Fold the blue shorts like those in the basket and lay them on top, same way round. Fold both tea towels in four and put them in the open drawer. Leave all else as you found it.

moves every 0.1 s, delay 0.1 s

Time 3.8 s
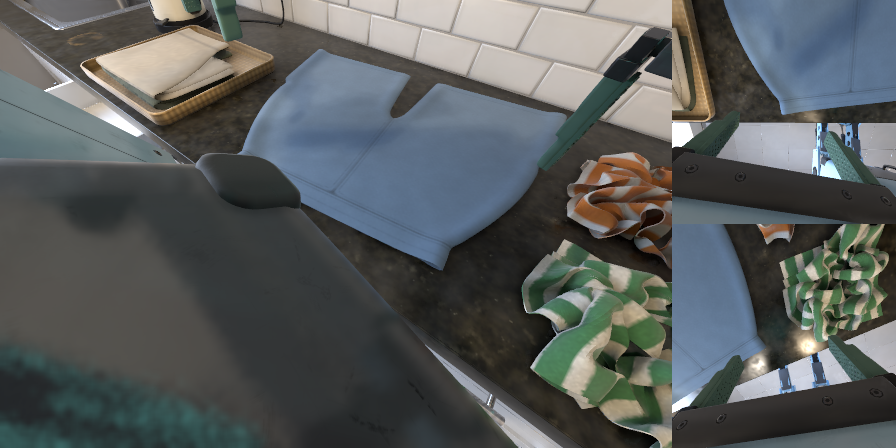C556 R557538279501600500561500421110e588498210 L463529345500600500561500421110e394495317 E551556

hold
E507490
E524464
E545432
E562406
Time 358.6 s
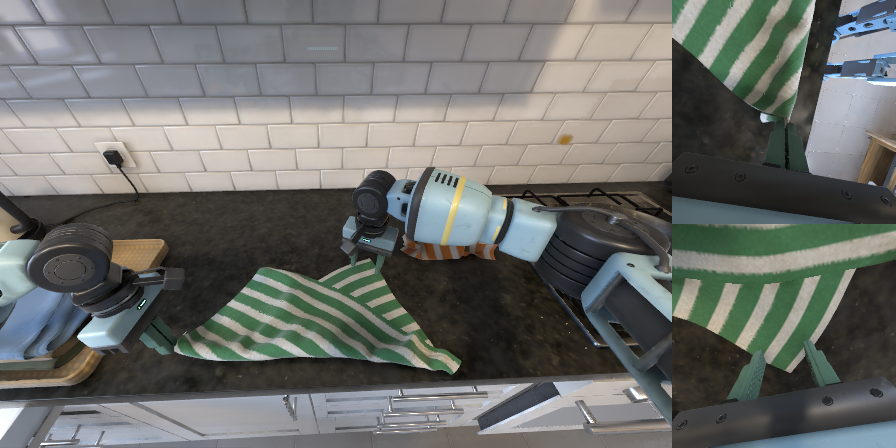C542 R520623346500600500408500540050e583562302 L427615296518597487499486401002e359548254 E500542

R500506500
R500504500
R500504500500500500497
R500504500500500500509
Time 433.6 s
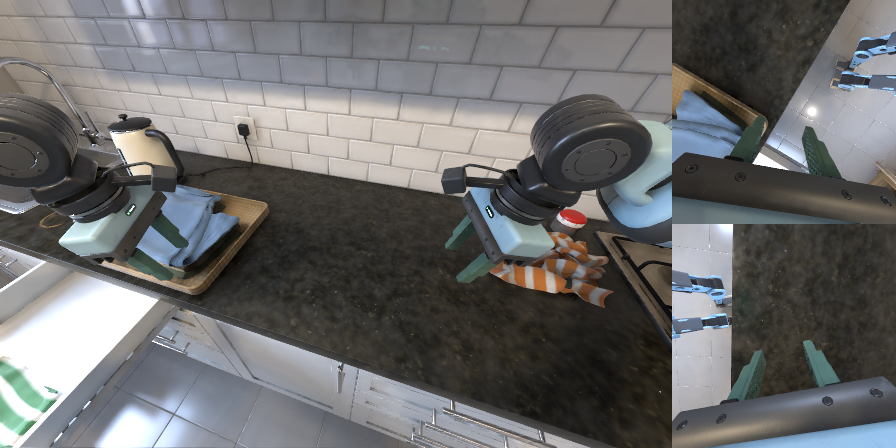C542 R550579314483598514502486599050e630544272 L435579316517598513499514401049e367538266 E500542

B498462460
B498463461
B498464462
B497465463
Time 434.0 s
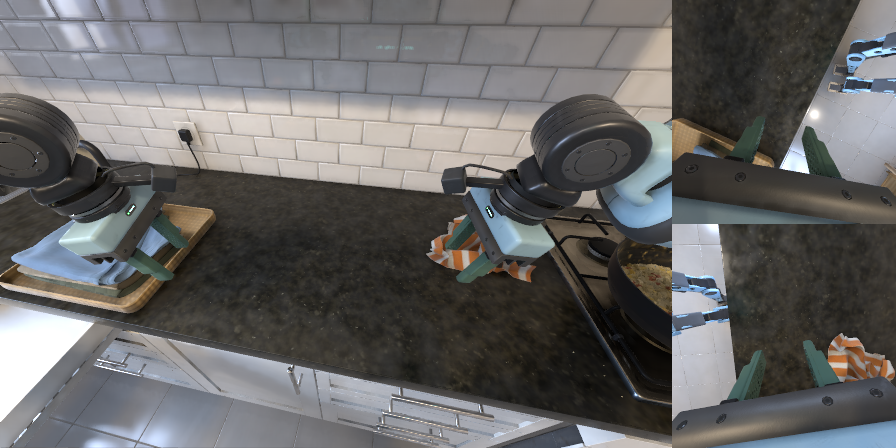C542 R550579314483598514502486599050e630544273 L435579316517598513499514401049e367538266 E500542

B498468465
B498470468
B498472471
R499500500 B499475474
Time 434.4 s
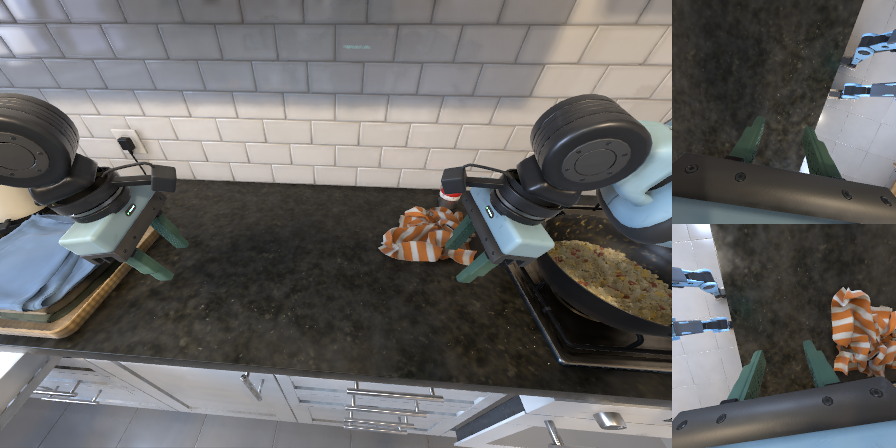C542 R550579314483597514502486599050e629544273 L435579316517598513499514401049e366538265 E500542

B499478477
B499481480
B499484483
B500488487
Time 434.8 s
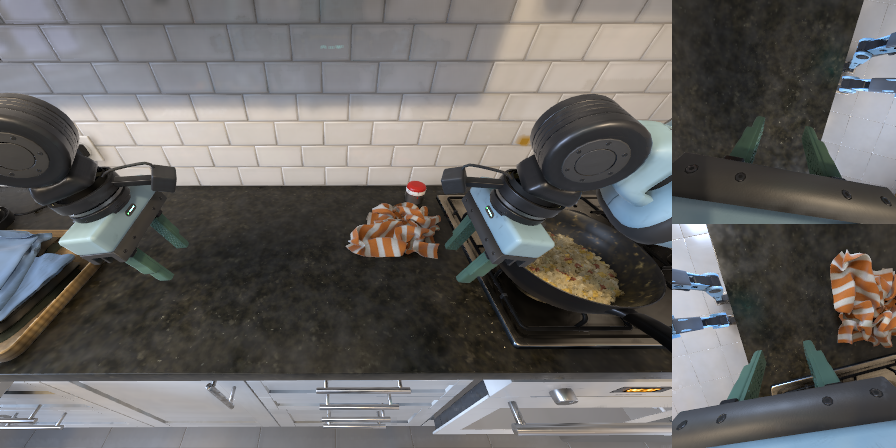C542 R550579314483597514502486599050e628544274 L435579316517598513499514401049e365538265 E500542

B500491491
B500495495
hold
hold
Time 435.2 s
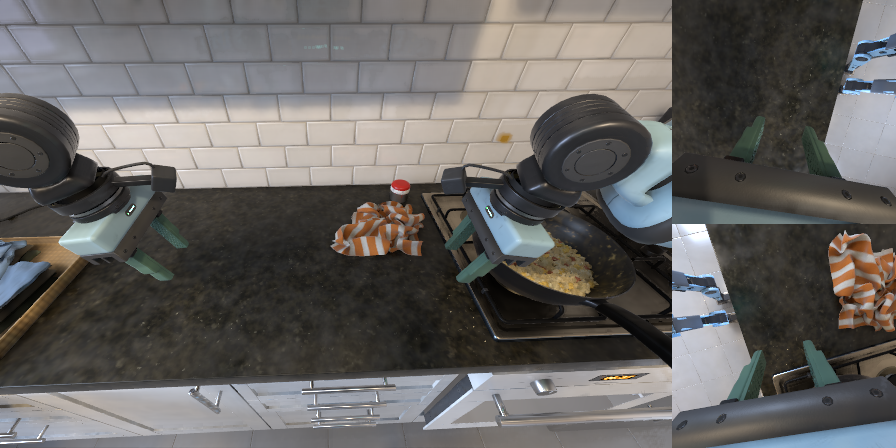C542 R550579314483597514502486599050e627544275 L435579316517598513499514401049e364538264 E500542

R499506510499503499500 L511506510500499498497
R501512521498507498500 L525511521499498497500
R502515526497508498500 L531514526499497497500
R501514526497508498497 L530514526500497496500
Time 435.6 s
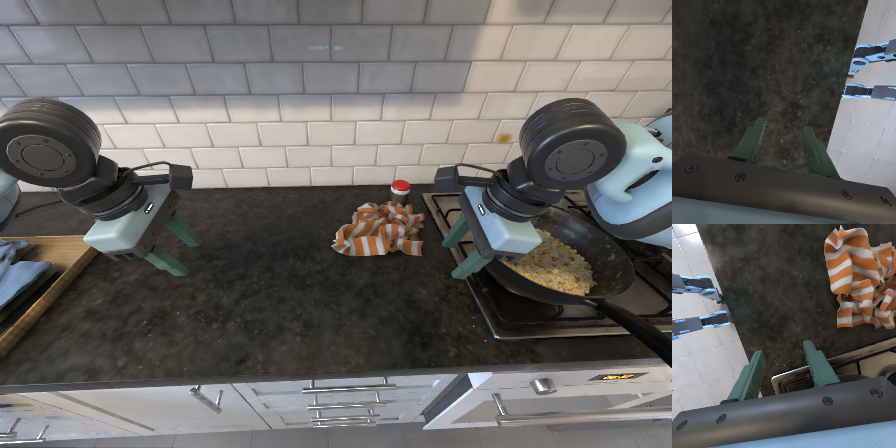C542 R551582319486598513508488599050e624546278 L442582321519597513501513401046e370539273 E500542

R500513525497508498500 L529513524500497496500
R500512524498508498500 L529513524500497496496
R501513524498508498500 L530513524500497496500e522502524
R501514525498508498500 L529513525500497496500
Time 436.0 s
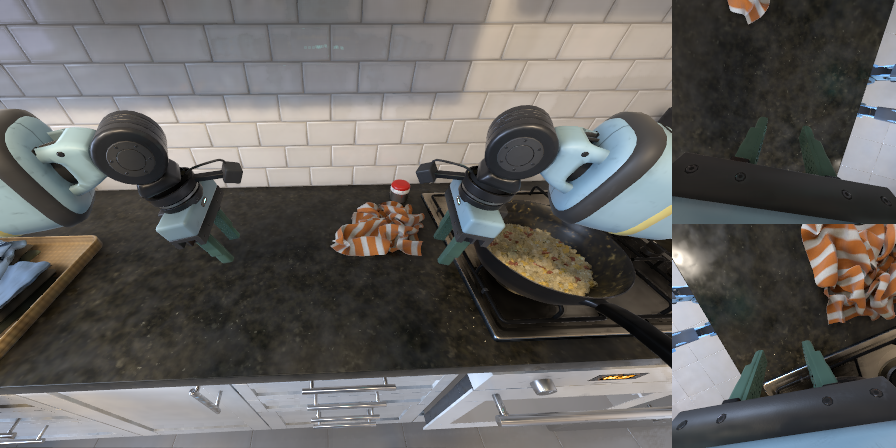C542 R551587330490599510519492598047e619548284 L455588332524596513506512401042e379541284 E500542

R500513525498508498500e486501512 L529512525500497496500
R500512524498508498500 L529513524500497496496
R500513524498508498500 L529513524500497496500
R501514524497508498500 L529513525500497497500
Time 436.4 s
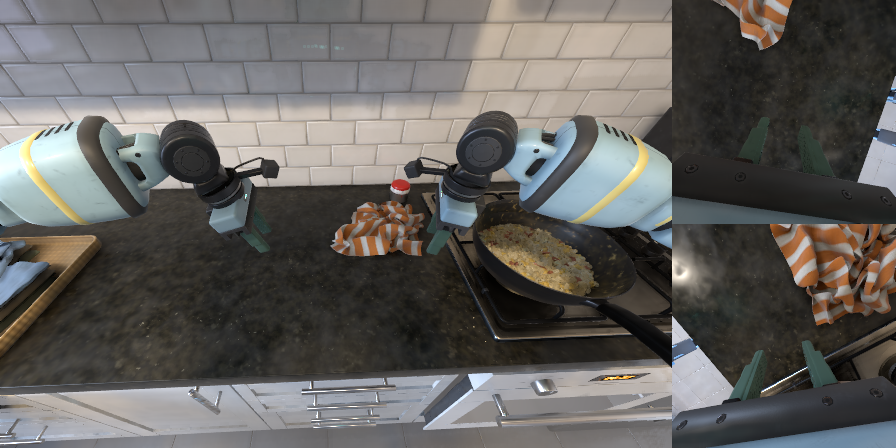C542 R551593341494600507531495595047e612549289 L468593342529595513511510401038e390544293 E500542

R501513525498508498500 L529513525500497497500
R500513525498508498500 L529513524500497496496
R500513525498508498500 L529513524500496496500
R500513525498507498497 L529513525500496496500e531507513
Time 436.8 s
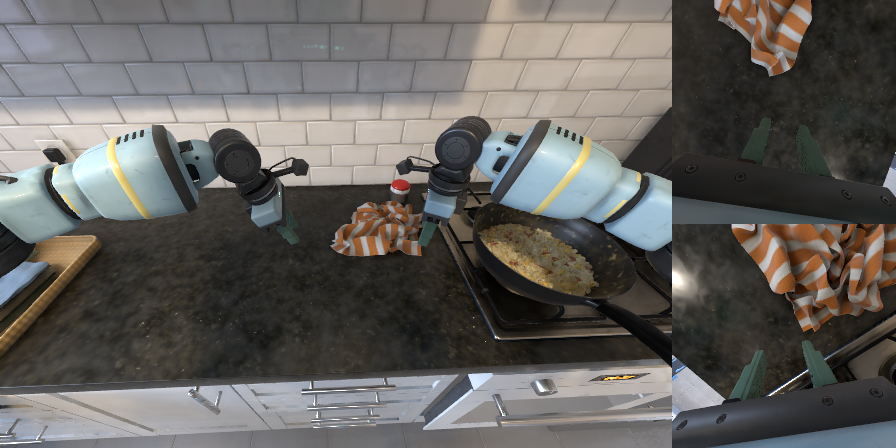C542 R552599352497600503542498591047e604551294 L481599353533593514516509402034e403548300 E500542

R501513524498507498500 L530513525500497496500e532507512
R501512523498507498500 L527512523500498496500
R500509514499505499500 L516509513
L505501505500499499500
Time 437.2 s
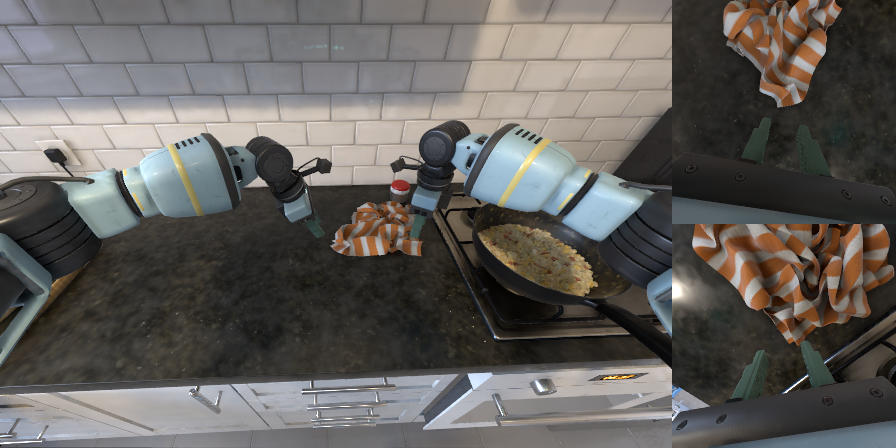C542 R552605362500600499552501586044e595553298 L493605363538591514521507402034e415552304 E500542

hold
hold
hold
hold
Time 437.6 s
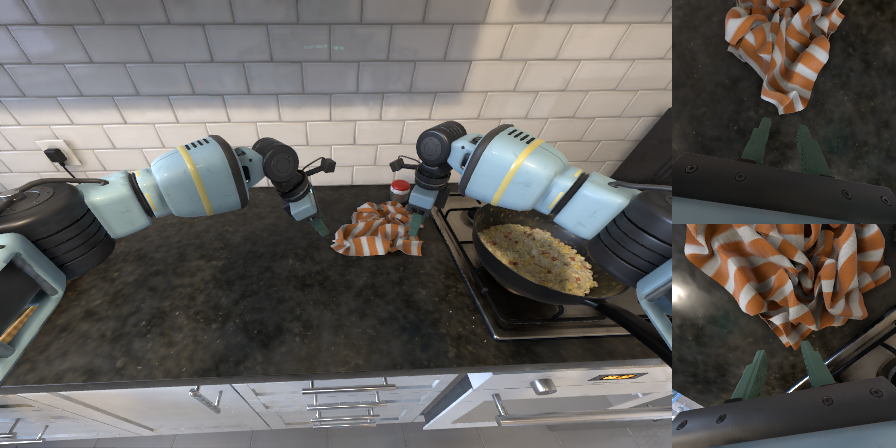C542 R552604362500600500552500585044e595553299 L493605364538591515521507403034e415552304 E500542

hold
R502503497500497500491 L504505499498496504492
R503507494500494500482 L508511497496492508485
R505509494499493500500 L510514497494490510500
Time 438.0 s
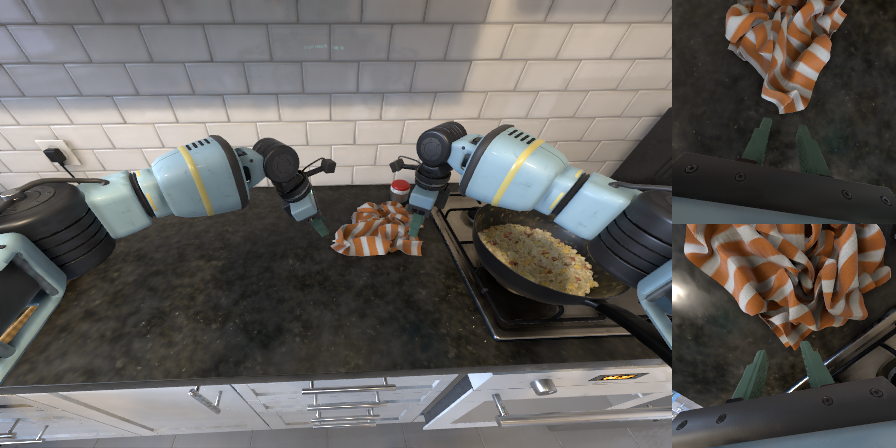C542 R553605361500600500549500587029e597553298 L495606363534593514525506403021e419551305 E500542

R505509494499493500492 L508513498494490510494
R503510495500493500500 L507512498494490510500
R502510496500493500491 L506512497494490509495
R502510496500493500500 L505511497494490509500
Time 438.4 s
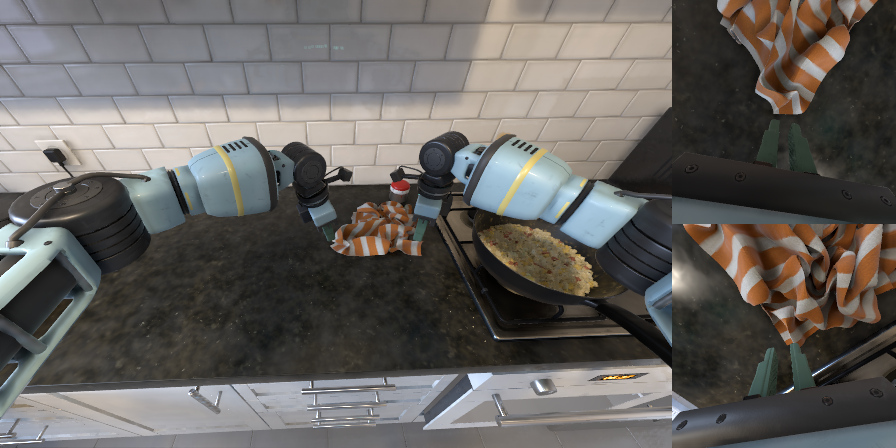C542 R554610359500600500540500592011e599555297 L498612362518598509539502408008e431551307 E500542

R502511497500494500492 L504512498494490510493
R501511498500494500500 L504511499494490510500
R501511499500494500500 L503510499495491509500
R500511500500496500500e499501500 L502510500497494505500
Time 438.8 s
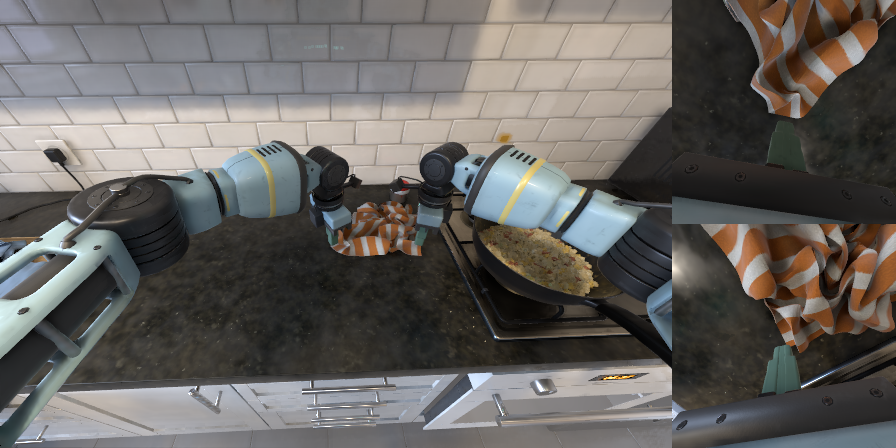C542 R555614358500600500531500595000e600558296 L500617361503600502552500415000e445553306 E500542

R500513500 L503510501499498502500
R499512501 L503509502
R500513500 L502509502
R500510501 L501508502
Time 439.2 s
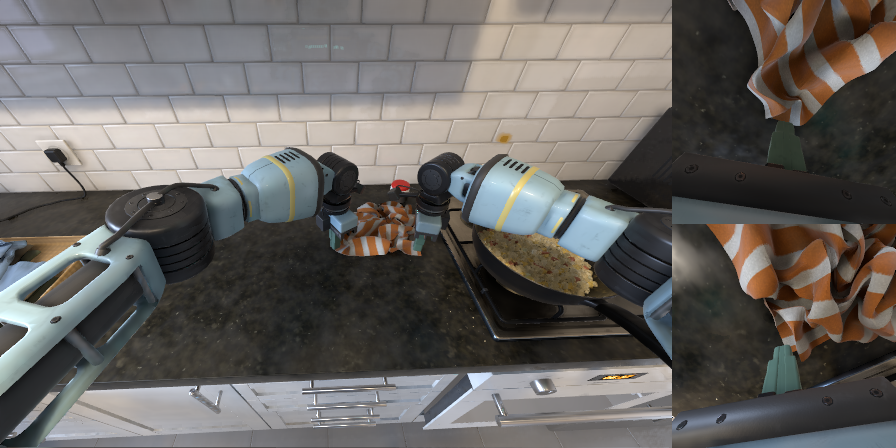C542 R555620358500600499529500596000e599560296 L501621362499600500555500417000e449555306 E500542

R500509501 L501507501
R500508500 L501507501
R500507500 L501506501
R500506500 L501505500
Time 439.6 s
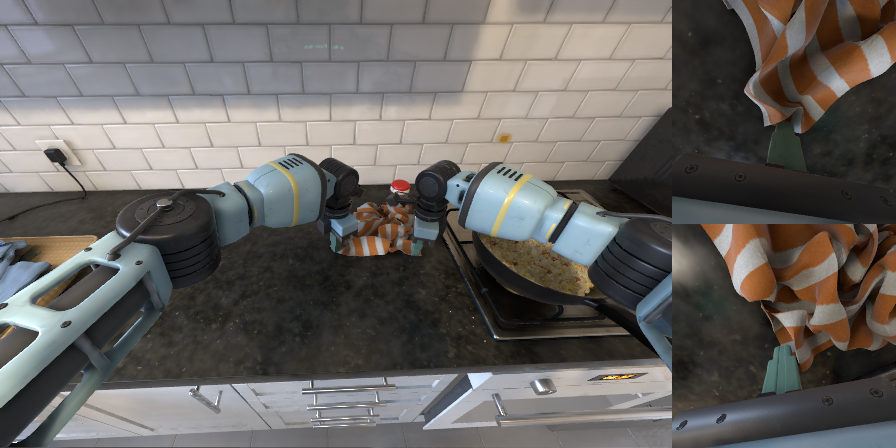C542 R555624358500600500529500596000e599561296 L501624362500600500555500417000e451557305 E500542

R500505500 L500504500
hold
R500503500 L500502500
hold
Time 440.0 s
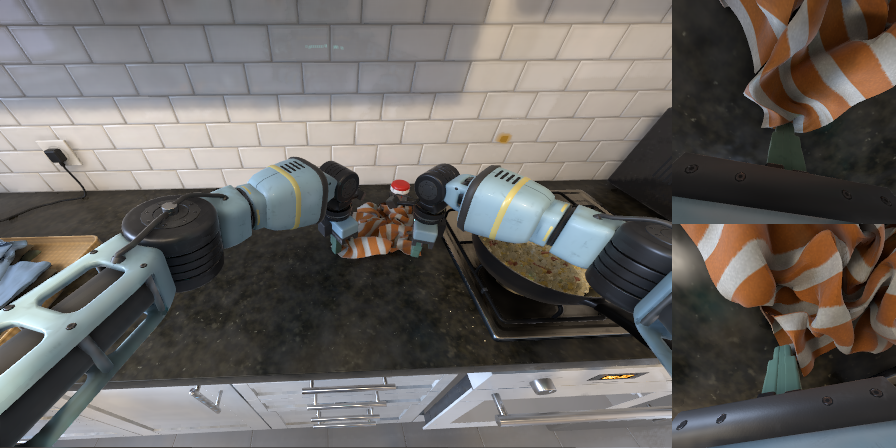C542 R555625359500600500529500596000e598562296 L501625362500600501555501417000e451558306 E500542

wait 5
R497503493 L493502493500498500500
R494504486500501500500 L487503486500497500500e469494505
R492504482499502500500 L483503483499496500500
R491504481499502500500 L483503482499496500500
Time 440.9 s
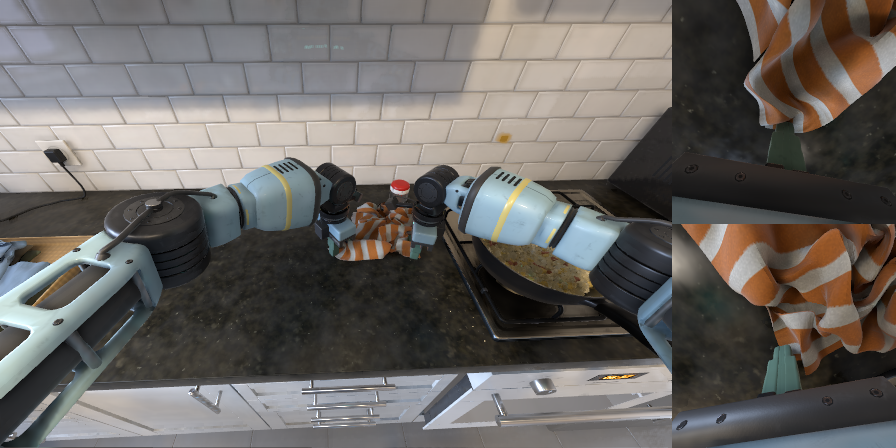C542 R553625355500600501530499595000e601562295 L498625359500600501558501418000e441555307 E500542

R492504481499502500500 L483503482499496500500
R492505481499502500500 L483503482499496500500
R492505481499502500500 L484504483499496500500
R492505481499502500500e504500497 L484504483499496500500
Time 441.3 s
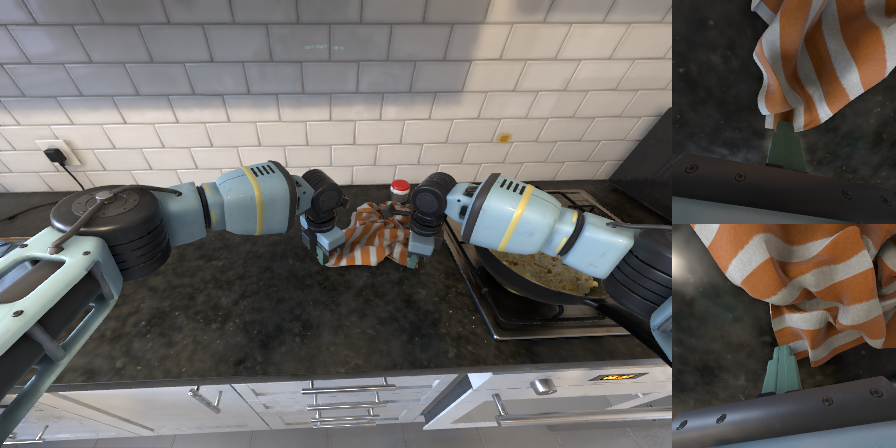C542 R549625348500600501533499595000e604563293 L491625351500600501562500422000e429554307 E500542

R492505481499502500500e504499498 L483504482499496501500
R492506481 L483504482499496501500
R492506481499502500500 L483504482499496500500
R493506482 L484505483499497500500
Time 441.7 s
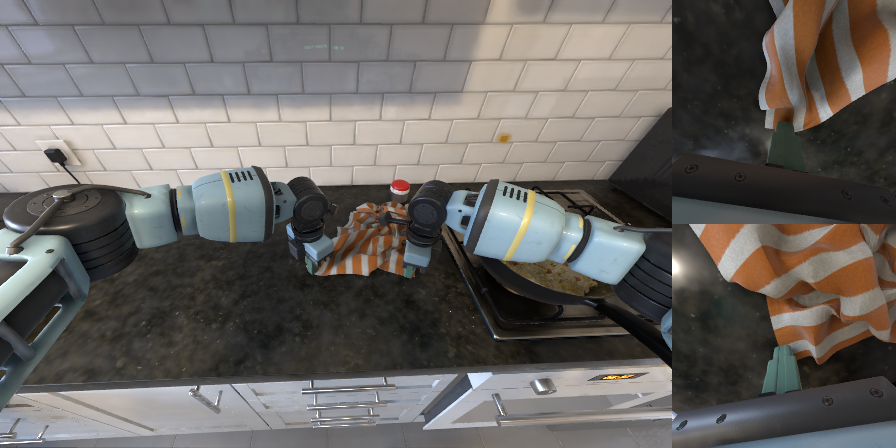C542 R546625340500600501535499594000e605562292 L485625344500600500567500426000e419553305 E500542

R496506488498501500500 L489505489499498501500
L495505496499499501500
R500506498
hold
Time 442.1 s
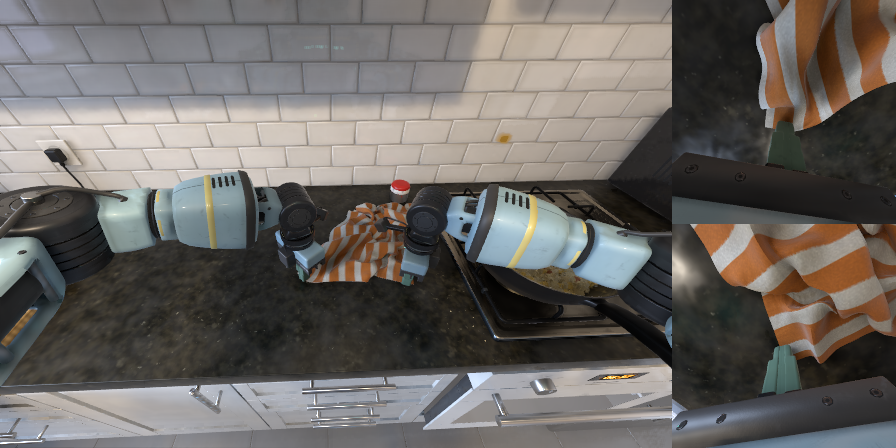C542 R544625337500600501537500593000e606563292 L481625341500600500569500427000e416553305 E500542

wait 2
R500501498499500499510 L498499499499500501510e500495500
R499497497499500499511 L498494499499500501511
R499492498499500500500 L499489500
R499488500499501500513 L500487500500500500513
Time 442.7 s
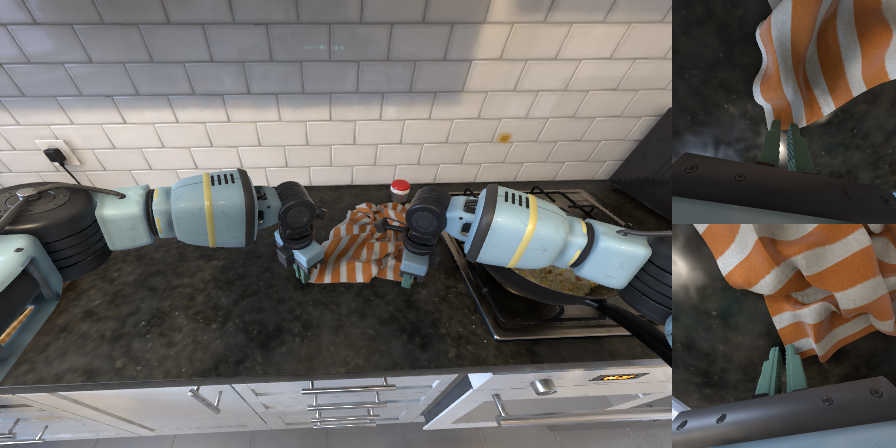C542 R544624336501600500537500593011e606562292 L481623340500600500569500427011e415551304 E500542

R498487501499507500500 L501487500
R496487503500512500513 L502487501500500500513
R495488506500515500500 L504487503
R494488507500515500513 L507487504500500500513
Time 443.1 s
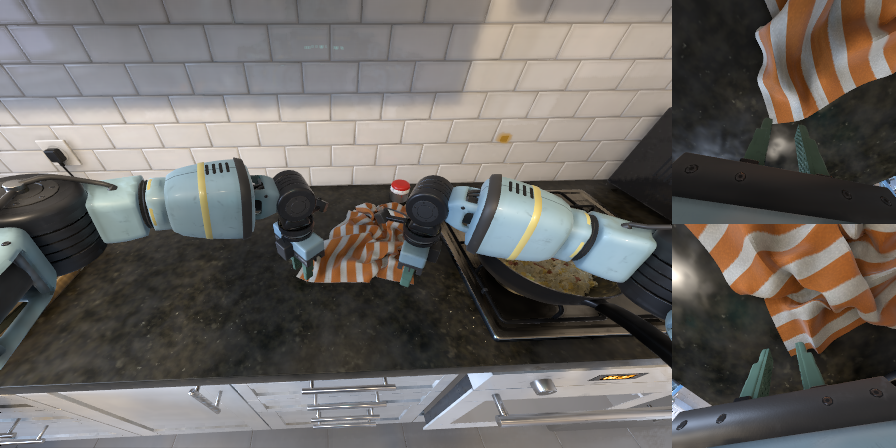C542 R543618337500600499548500588037e605560293 L482617341500600500569500427037e416548304 E500542

R492487509500515500500 L509488504
R492488510500514500500 L509489504
R495493506500509500500 L505493503
R498498502
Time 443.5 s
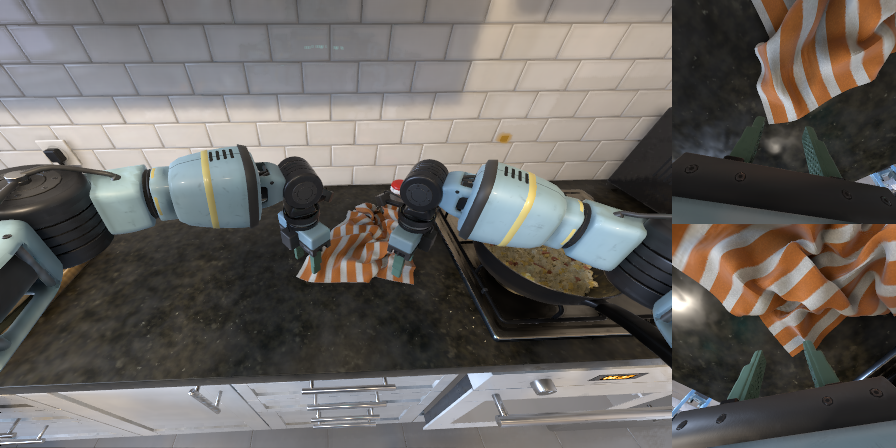C542 R539612341500600499565501576050e601558295 L485612342500600500569500427050e419546305 E500542

hold
hold
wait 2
R501502500
hold
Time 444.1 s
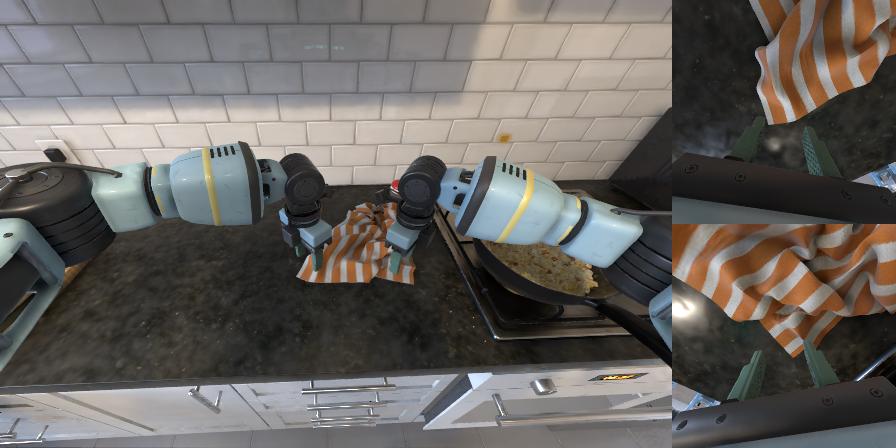C542 R539612341500600499566500575050e601558295 L485612343500600500569500427050e419546305 E500542

hold
hold
R504506503500505500500 L501506502500506500500
R507511506500510500500 L501512504500513500500
R507514507500512500500 L501515504500516500500
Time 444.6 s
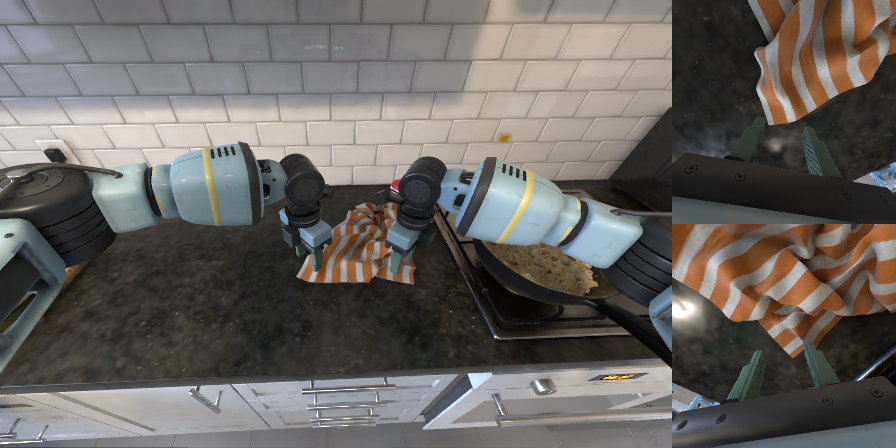C542 R541614342500600499570500572050e601560295 L485614343500600500564500423050e420548305 E500542

R506512506500512500503 L501513503500516500503e504504501
R504511504500511500500e500502500 L501512502500516500500
R503511502500511500500 L501511501500515500500
R501510501500507500500 L500512500500509500500
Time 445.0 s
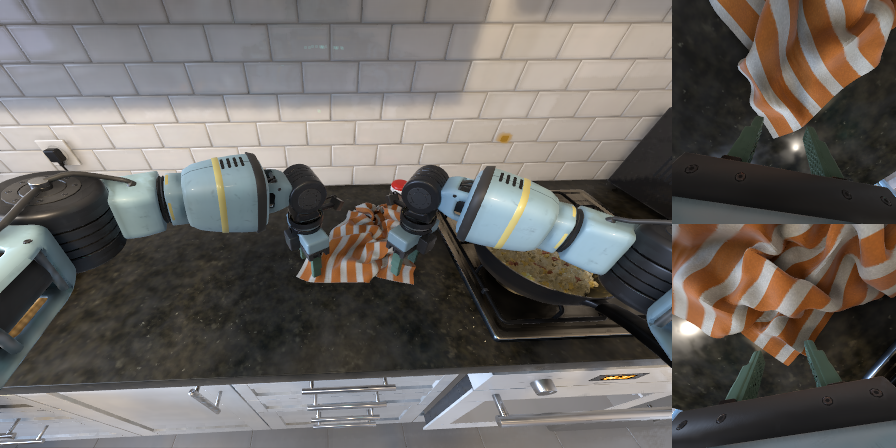C542 R543619344500600499581501558053e601561295 L486619344500600500543500410053e421550306 E500542

R500510500 L500510501500503500500
R499509500 L500509500
R500509500 L500509500
R500508500 L500508500
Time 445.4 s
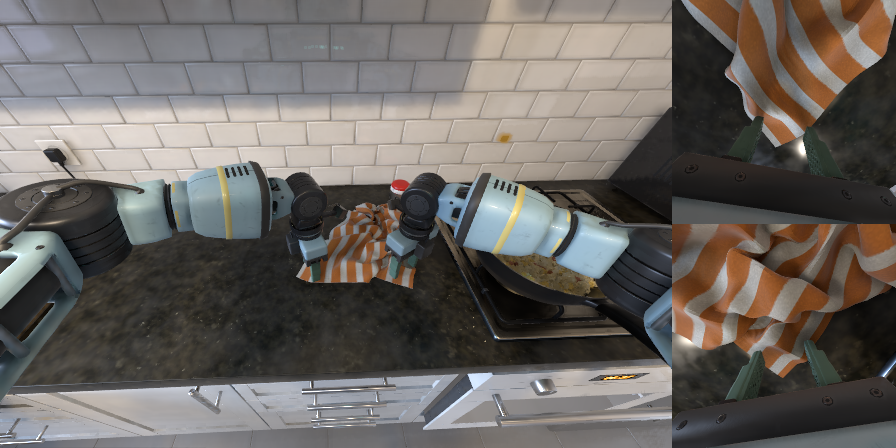C542 R543623344500600499584501555053e601563294 L486624344500600500538500408053e422552306 E500542

R500507500 L500507500
R500505500500500500497 L500504500500500500497
hold
L500503500
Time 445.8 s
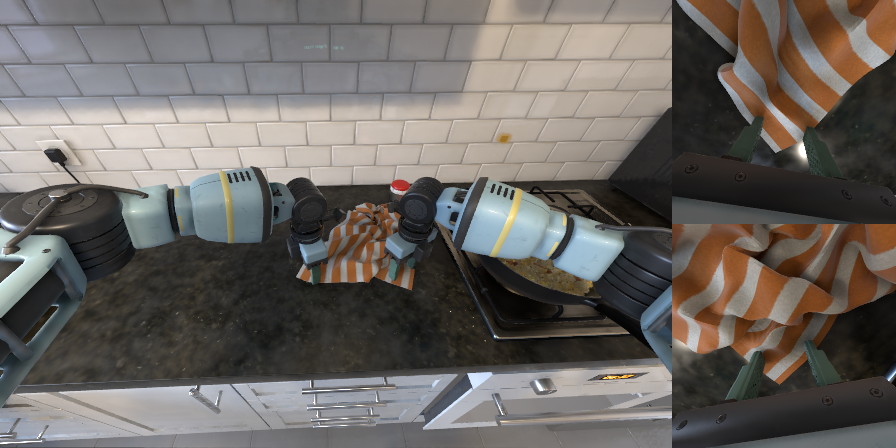C542 R543625345500600500584500555050e601564295 L486625345500600500539500408052e422553306 E500542

L500503500500500500496
L500503500500500500509
hold
hold
